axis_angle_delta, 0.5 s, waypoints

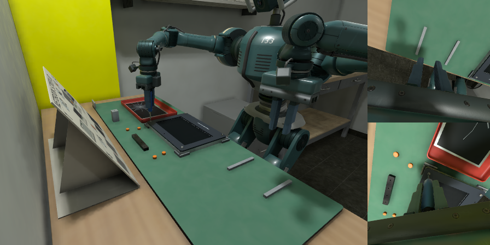R 524 -120 108, 0 0 -100, -76 -65 0, 17. L 374 361 182, 0 0 -100, 21 -98 0, 22. Base. Camera 793 647 392, -44 -80 -41, -88 48 2

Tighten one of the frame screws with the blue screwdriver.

right position: 0.0 -0.1 -0.7; rotation: 0.00 0.00 -1.00 60.7; gripper: 0.0
left position: 0.1 0.0 0.0; rotation: 0.17 0.99 0.01 0.1
base: 0.0 0.0 0.0
